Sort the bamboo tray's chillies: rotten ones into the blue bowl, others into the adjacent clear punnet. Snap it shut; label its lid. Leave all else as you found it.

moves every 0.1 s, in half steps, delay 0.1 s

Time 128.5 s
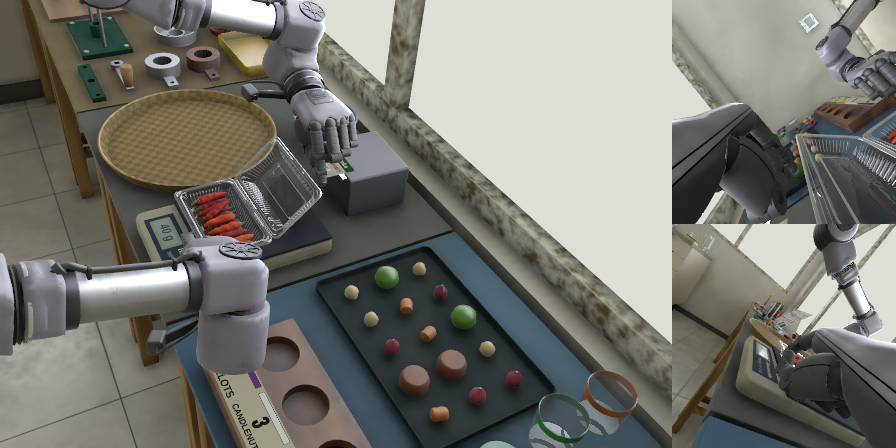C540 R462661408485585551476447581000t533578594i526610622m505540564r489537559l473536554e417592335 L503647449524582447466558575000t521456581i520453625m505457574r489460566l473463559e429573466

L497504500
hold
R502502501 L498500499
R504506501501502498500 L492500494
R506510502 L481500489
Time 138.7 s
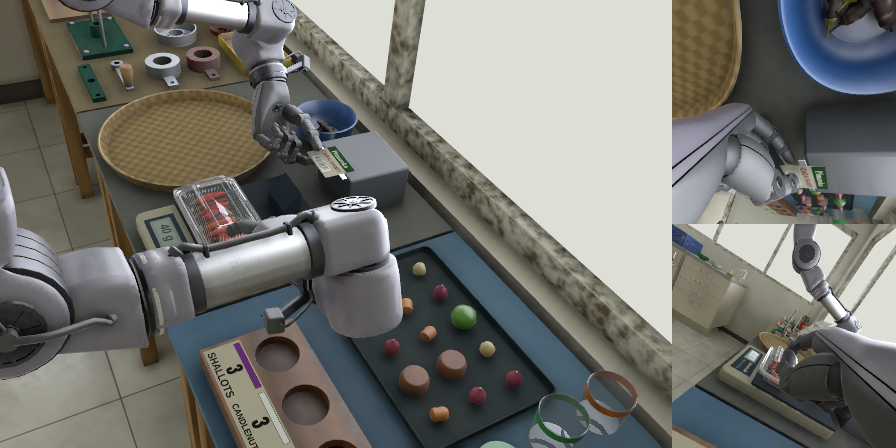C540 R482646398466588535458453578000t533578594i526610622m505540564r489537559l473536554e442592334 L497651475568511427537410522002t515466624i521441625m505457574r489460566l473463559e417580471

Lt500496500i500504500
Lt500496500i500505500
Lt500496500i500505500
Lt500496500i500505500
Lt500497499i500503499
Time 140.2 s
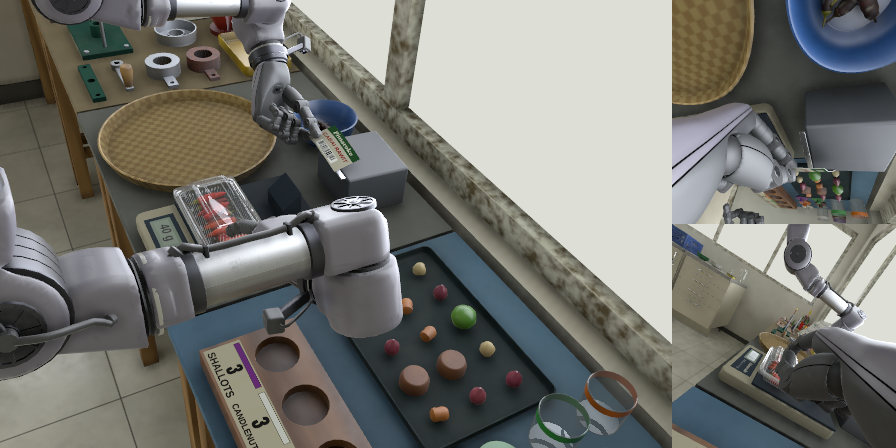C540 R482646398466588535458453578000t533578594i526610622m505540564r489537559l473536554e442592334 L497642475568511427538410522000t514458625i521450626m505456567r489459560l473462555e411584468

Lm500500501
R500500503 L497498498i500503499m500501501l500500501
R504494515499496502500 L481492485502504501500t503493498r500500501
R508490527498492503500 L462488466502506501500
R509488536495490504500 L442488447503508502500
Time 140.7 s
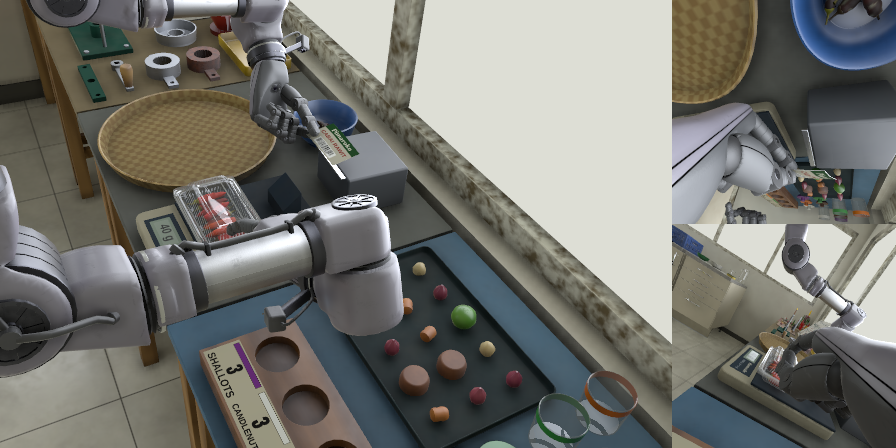C540 R483645401465587534457453577000t533578594i526610622m505540564r489537559l473536554e443592338 L495641472566512426538410520000t514460625i521451625m505456567r488459560l473461555e407587464

R506488536495490504500 L428490435505510503500
R507488539495490504500 L421494428503512502500
R505490538495490504500 L423496429503512502500
R499492540496488502500 L424498430503512502500t504492498i500504499
R493494541496488502500 L424500430503512502500r500500499l500500499
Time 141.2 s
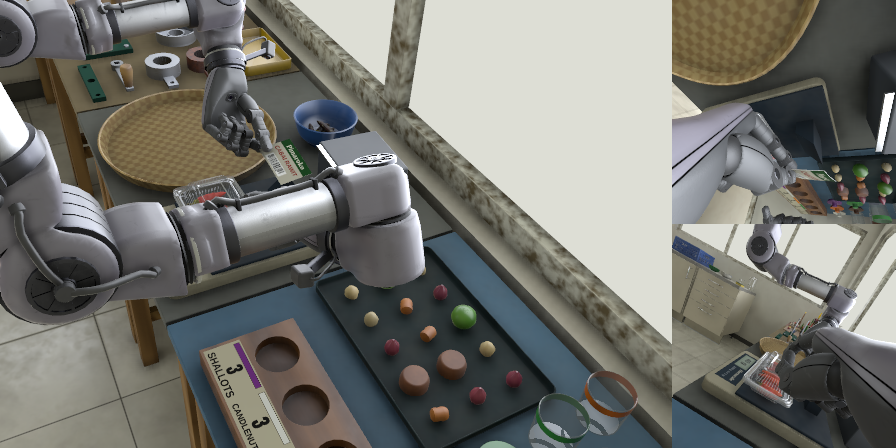C540 R484643409459587527452455575000t533578594i526610622m505540564r489537559l473536554e448592349 L477639456560516422542410514000t514460625i521451625m505456567r488459560l473461555e392593450

R488500538495490504500 L437504444502510501500t503492498
R484502537495490504500 L451508456502506501500i500507498m500500499
R484502537496490502500 L462512466
R485502531496492502500 L471514472
R492502519 L483510483
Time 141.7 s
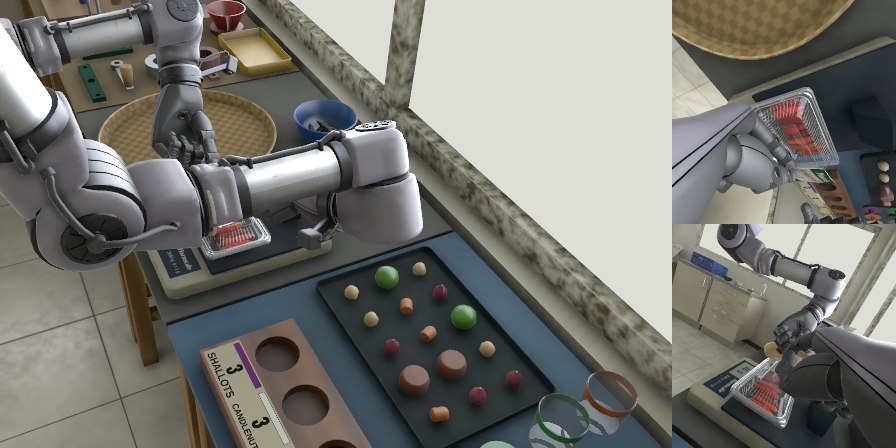C540 R481642419455587519446456572000t533578594i526610622m505540564r489537559l473536554e449591363 L461641442555519419544411508000t514458625i521450626m505456567r488459559l473461554e380593434

R498500506500498500500
hold
hold
R498520499
R498538499
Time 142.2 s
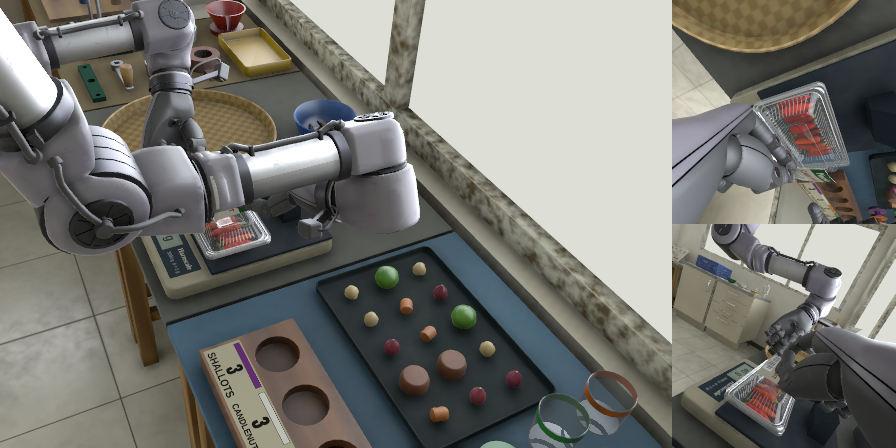C540 R480643422454587518445456571000t533578594i526610622m505540564r489537559l473536554e449590366 L459642440555519418544411509000t514458625i521450626m505456566r488459559l473461554e379593432

R500544500
R500544500
R500536500
R500528500 Lt503494498i500504498
R500524500 Lt501498500i500501500
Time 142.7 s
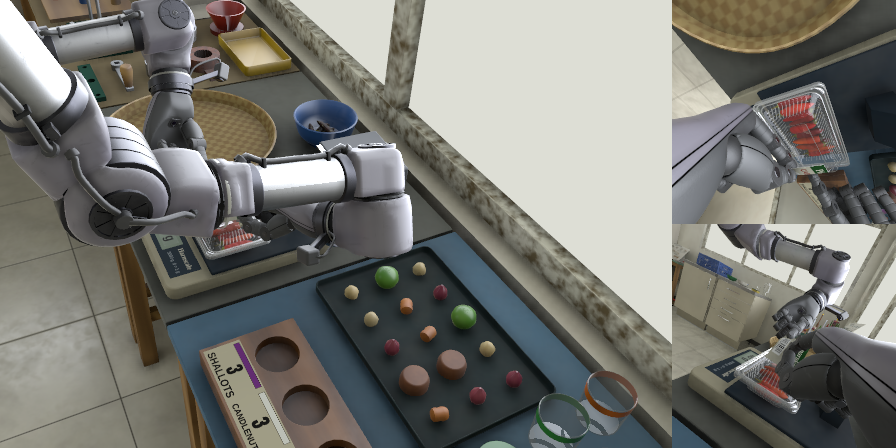C540 R479654422453587518445456571000t533578594i526610622m505540564r489537559l473536554e454588368 L459642440555519418544411509000t514458625i521450626m505456566r488459559l473461554e379593432

R500522500 L500498500t500501500i500499500
hold
Li500499500
R498504499 L500498500t501500500i500498501
Ri499494502 Lt501502499i501495501
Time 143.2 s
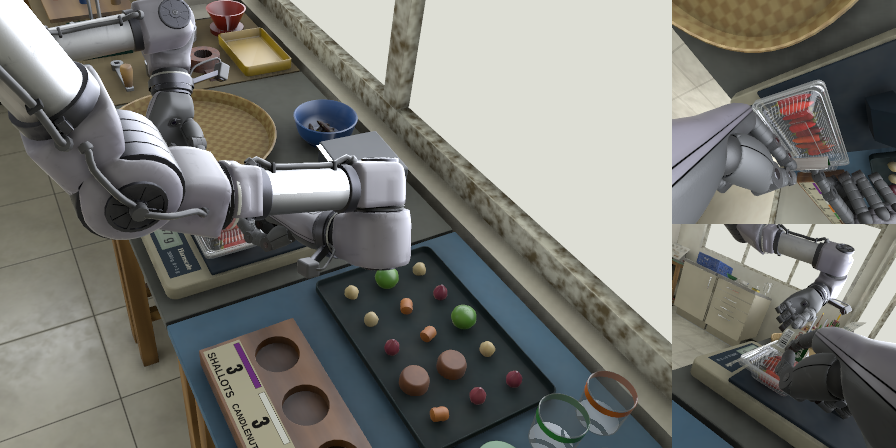C540 R479657422453586518445455570000t533578594i527615619m505540564r489537559l473536554e456587368 L459642440555519418544411509000t513461625i521450625m505456566r488459559l473461554e379593432

Ri499493503 L500496500t501506499i501490500m500500502r500500502l500501502
Ri499492503 Lt501510499i502483500m500500505r500501504l500501503
Ri499491503 L498498499t501506500i502483498m500500506r500501505l500501504
Lt500502500i501487498m500500505r500501504l500500503
Ri499490504 L498498499t500499500l500500502
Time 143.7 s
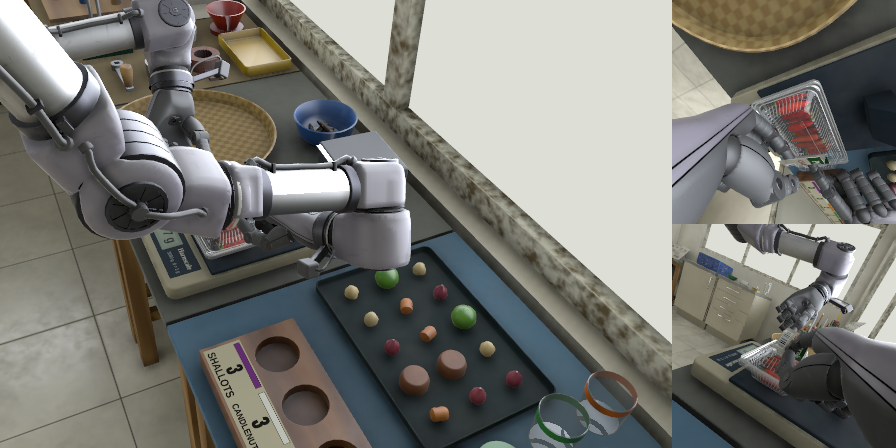C540 R479657422453586518445455570000t533578594i527614619m505540564r489537559l473536554e456587368 L459641440555519418544410509009t515469624i522435625m505457572r489460564l473462558e379593432

L497500500i501495500
R500504500 Lt500499500i500497501m500500501r500500501l500500501
Ri499488504 Li500499502
Ri499487504 Li500500502
Ri499487504 Li500501502
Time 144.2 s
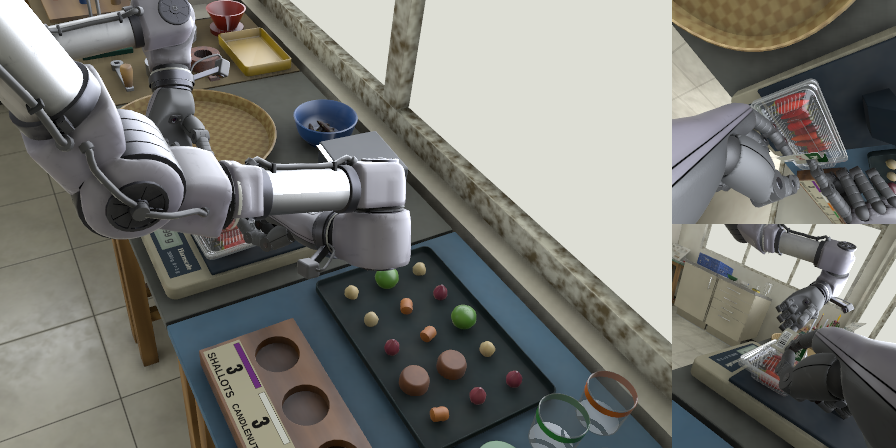C540 R479657422453586518445455570000t533578594i527614620m505540564r489537559l473536554e456587369 L459641440555519418544411508008t515468624i522433625m505457574r489460566l473462559e379593432

Ri499487504 Li500502501
Li500503501
Ri499487505 Li500503500
L498498503i500503500
Ri499486505 L495498507
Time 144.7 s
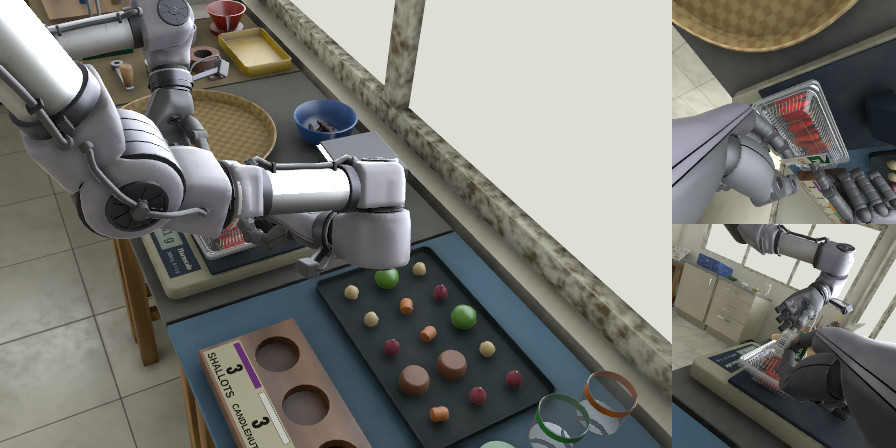C540 R479657422453586519445455570000t533578594i527613620m505540564r489537559l473536554e456587369 L459641440555519418544411509006t515468624i522437626m505457574r489460566l473462559e378593432

Ri498485505 L495498511i500502499
L494498513i500503499
Ri498484505 L491496516
L488496521i499506498
Ri498483505 L487498522i499507498
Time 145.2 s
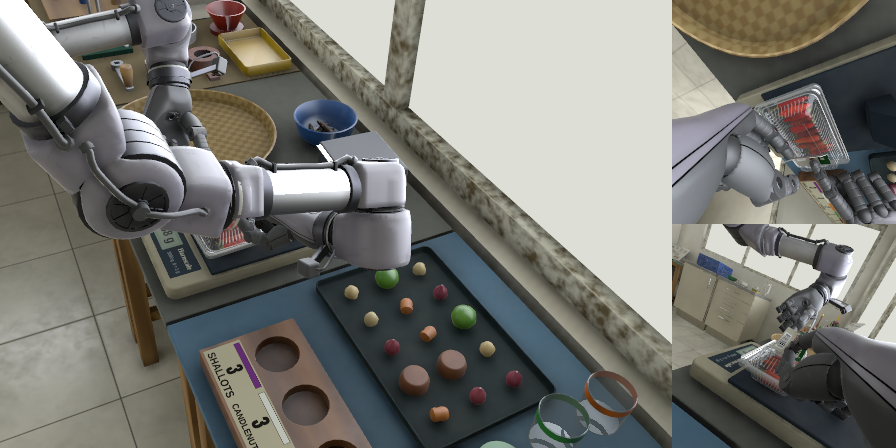C540 R479657422453586519445455570000t533578594i527613620m505540564r489537559l473536554e456587369 L458640443555519418544411509007t515468624i522435627m505457574r489460566l473462559e376593435

L486496524i499508498
Ri498482505 L487496525i499508498
R497502498 L487494525
R496494495i498483504 L487492522i500501499
R494488498 L487488522i500499500
